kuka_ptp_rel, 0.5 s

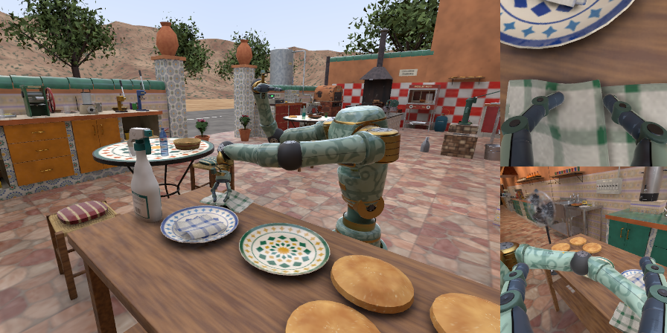R joints 78 33 -10 101 -55 81 -109, 367 -93 1172, -8 99 -7, 100 8 2, 83, tips 0 -50 96, 0 49 97. L joints 94 6 -91 55 -122 103 8, 544 91 821, 15 52 -84, 80 -56 -20, 30, tips 0 21 97, 0 -20 97. Torso joints 249. Camera 509 889 1167, -8 -96 -28, -100 8 0

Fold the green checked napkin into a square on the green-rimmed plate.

L: PTP_REL {A1 -0.16, A2 1.13, A3 0.15, A4 2.07, A5 -0.25, A6 -0.35, A7 1.31}
L: GRIP(15.5)
L: SET_thumb({thumb_x 0.0, thumb_y -8.4, thumb_z 0.6})
L: SET_index({index_x 0.0, index_y 7.7, index_z 0.0})
